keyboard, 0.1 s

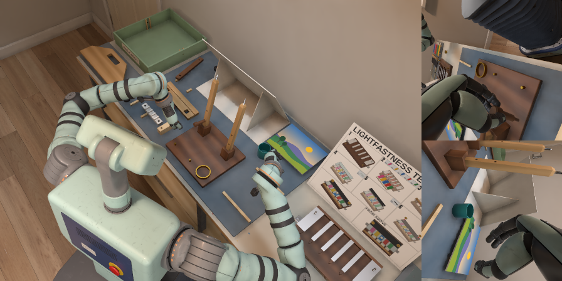R 248 1029 638, 60 77 23, -23 -11 97, 33, tips 13 17 104, 18 62 106, 3 62 105. L -123 1059 846, 21 90 38, -41 -27 87, 10, tips 14 -28 104, 18 -50 105, 2 -50 105. Base. Camera 1192, 1 81 58, 100 -1 0

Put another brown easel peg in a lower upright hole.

R> x1 L> d11 f1 s14 i5 e3 l2 x10
